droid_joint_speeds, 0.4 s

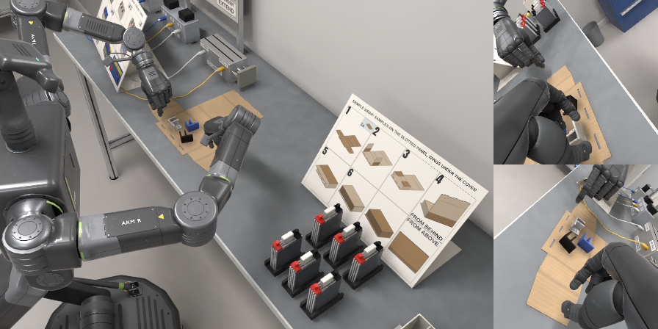R joints 89 2 -81 64 117 -69 -56, 457 150 70, -4 10 -99, -38 92 11, 7, tips 15 31 125, 15 63 126, 6 43 74, -10 40 66, -22 39 60. L joints 28 113 -39 119 148 -51 -77, 308 360 75, 4 -10 -99, -37 92 -10, 17, tips 15 -24 124, 16 -69 125, 6 -43 74, -10 -41 66, -21 -40 59. Torso joints 271. Base. Camera 324 -851 1055, 15 67 -72, 97 -23 0

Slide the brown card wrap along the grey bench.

[0.00, 0.00, 0.00, 0.00, 0.00, 0.00, 0.00, 0.93, 0.000, 0.000, 0.000, 0.000, 0.000, 0.000, 0.000, 0.000, 0.000, 0.000, 0.000, 0.000, 0.000, 0.000, 0.000, -0.01, 0.00, 0.01, 0.01, -0.01, 0.01, 0.01, 0.78, 0.000, 0.012, 0.004, -0.002, -0.017, 0.004, 0.000, 0.000, 0.000, 0.000, 0.000, 0.000, 0.000, 0.000, 0.000, 0.000, 0.000, 0.000, 0.000]
